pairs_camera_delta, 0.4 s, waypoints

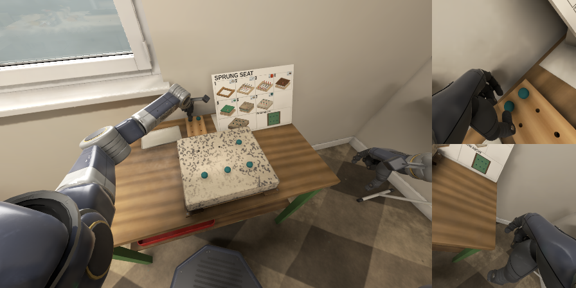R 465 92 503, 0 64 77, 13 -76 64, 54, tips 15 0 124, 15 94 125, 6 44 75, -10 41 66, -21 39 59. L -130 -150 836, 0 61 79, 3 79 -61, 18, tips 17 -24 107, 17 -70 108, 6 -43 74, -10 -40 66, -21 -39 59. Base. Head 11 50. Camera 610, 0 -64 -77

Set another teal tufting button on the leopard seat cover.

R: position x=+0 y=+0 z=+0 grip=-1 thumb thumb_x=+0 thumb_y=+0 thumb_z=+0 index index_x=+0 index_y=+0 index_z=+0 middle middle_x=+0 middle_y=+0 middle_z=+0 ring ring_x=+0 ring_y=+0 ring_z=-1 little little_x=+0 little_y=+0 little_z=-1 | L: position x=-14 y=-3 z=+16 rotation rx=+0.2 ry=-0.9 rz=-1.1 grip=+1 thumb thumb_x=-1 thumb_y=+1 thumb_z=+0 index index_x=+0 index_y=+0 index_z=+0 middle middle_x=+0 middle_y=+0 middle_z=-1 ring ring_x=+0 ring_y=+0 ring_z=+0 little little_x=+0 little_y=+0 little_z=+0 | base forward=+0 left=+0 turn_left=+0.0
